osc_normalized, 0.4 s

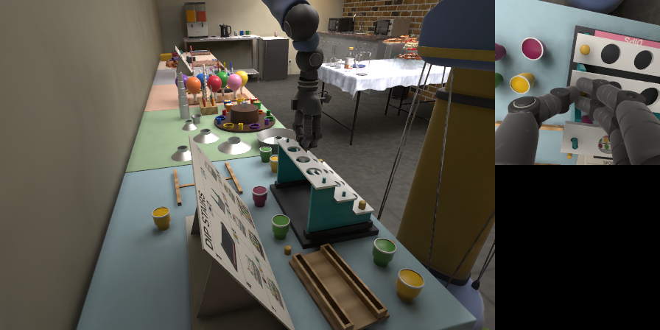R 498 -330 166, 0 2 -100, 37 93 2, 0, tips 0 -8 175, 15 7 176, -15 7 176. Base. Camera 1178 184 543, -57 -67 -47, -75 66 -3

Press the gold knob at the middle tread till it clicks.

[0.004, -0.001, 0.163, 0.000, 0.000, 0.000, 1.00, 0.000, 0.000, 0.000, 0.000, 0.000, 0.000, 0.000, 0.000, 0.000, 0.000, 0.000, 0.000]
